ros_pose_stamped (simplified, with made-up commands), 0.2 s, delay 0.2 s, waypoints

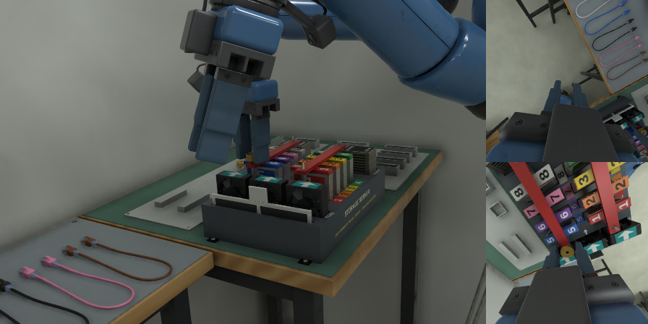R 476 194 130, 0 0 -100, -96 28 0, 34. L 322 504 238, 22 26 -94, 77 -64 -1, 25. Base. Camera 48 850 352, 54 -79 -29, -84 -55 -7
right_pose: {position: {x: 0.4756, y: 0.1936, z: 0.1299}, orientation: {x: 0.599, y: -0.801, z: 0.001, w: 0.001}}
right_gripper: {position: 0.0335}
left_pose: {position: {x: 0.3216, y: 0.5038, z: 0.2380}, orientation: {x: -0.893, y: -0.415, z: -0.156, w: 0.075}}
left_gripper: {position: 0.0248}
base: {forward: 0.0000, left: 0.0000, turn_left: 0.000}

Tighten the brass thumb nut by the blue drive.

right_pose: {position: {x: 0.4749, y: 0.1931, z: 0.1289}, orientation: {x: 0.862, y: -0.506, z: 0.002, w: 0.000}}
left_pose: {position: {x: 0.3218, y: 0.5035, z: 0.2380}, orientation: {x: -0.891, y: -0.421, z: -0.155, w: 0.073}}
base: {forward: -0.0004, left: 0.0002, turn_left: 0.000}
